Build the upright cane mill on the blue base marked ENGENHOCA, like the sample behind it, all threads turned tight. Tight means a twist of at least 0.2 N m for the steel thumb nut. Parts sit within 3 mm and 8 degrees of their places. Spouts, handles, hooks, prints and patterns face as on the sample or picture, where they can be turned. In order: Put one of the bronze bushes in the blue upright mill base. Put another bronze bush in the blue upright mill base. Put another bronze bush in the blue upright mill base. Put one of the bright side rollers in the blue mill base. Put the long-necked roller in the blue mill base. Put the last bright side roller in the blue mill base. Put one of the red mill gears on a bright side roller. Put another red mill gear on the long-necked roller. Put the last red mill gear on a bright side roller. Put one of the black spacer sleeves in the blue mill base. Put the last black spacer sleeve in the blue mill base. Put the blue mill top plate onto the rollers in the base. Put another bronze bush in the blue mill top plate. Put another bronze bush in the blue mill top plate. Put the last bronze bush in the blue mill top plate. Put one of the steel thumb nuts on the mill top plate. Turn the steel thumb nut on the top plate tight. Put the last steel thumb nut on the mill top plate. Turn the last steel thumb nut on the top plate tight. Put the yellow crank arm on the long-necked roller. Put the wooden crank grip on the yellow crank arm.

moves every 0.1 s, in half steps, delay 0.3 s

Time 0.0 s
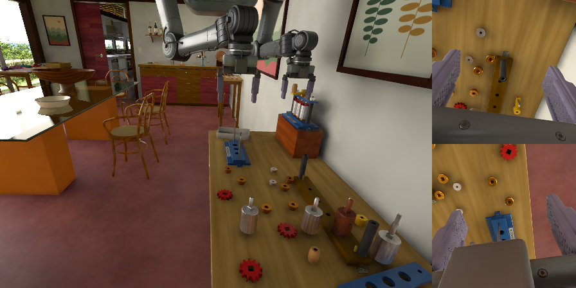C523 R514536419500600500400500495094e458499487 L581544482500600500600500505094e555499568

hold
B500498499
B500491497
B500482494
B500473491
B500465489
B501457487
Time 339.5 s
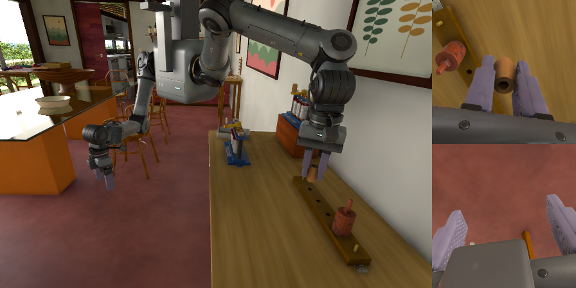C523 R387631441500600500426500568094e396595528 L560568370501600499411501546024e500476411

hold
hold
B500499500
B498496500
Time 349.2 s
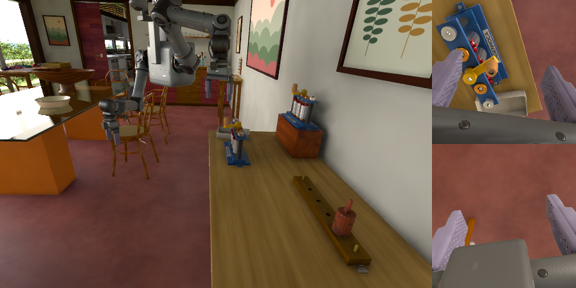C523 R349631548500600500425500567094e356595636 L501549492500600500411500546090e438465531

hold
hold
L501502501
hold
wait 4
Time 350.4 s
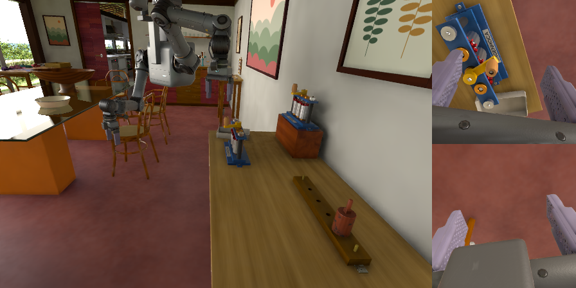C523 R349631548500600500425500567094e356595636 L501550492500600500411500546090e438465531

hold
hold
hold
hold
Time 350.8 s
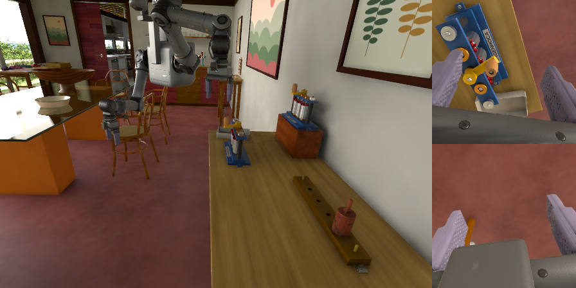C523 R349631548500600500425500567094e356595636 L501550492500600500411500546090e438465531

done
